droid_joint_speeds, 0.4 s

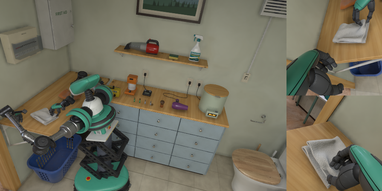R joints 122 23 -98 133 49 -84 100, 422 63 900, 24 7 -97, 93 27 25, 21, tips 15 28 124, 21 64 126, 4 64 125, -13 64 122, -28 66 109. L joints 111 83 -71 99 118 -85 -38, 484 350 1004, 1 0 -100, -52 86 0, 44, tips 15 -18 125, 21 -76 125, 4 -76 125, -12 -77 121, -28 -78 109. Torso joints 141. Base. Camera -606 1178 2011, 18 -83 -52, -96 -28 10

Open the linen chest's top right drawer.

[0.08, 0.02, 0.02, 0.06, 0.08, -0.01, 0.03, 0.69, 0.001, -0.013, 0.000, 0.000, 0.011, 0.000, 0.000, 0.013, 0.000, 0.000, 0.014, 0.000, 0.000, 0.013, 0.000, 0.00, 0.00, 0.00, 0.00, 0.00, 0.00, 0.00, 0.55, 0.000, 0.000, 0.000, 0.000, 0.000, 0.000, 0.000, 0.000, 0.000, 0.000, 0.000, 0.000, 0.000, 0.000, 0.000, -0.001, 0.000, 0.000, 0.000]
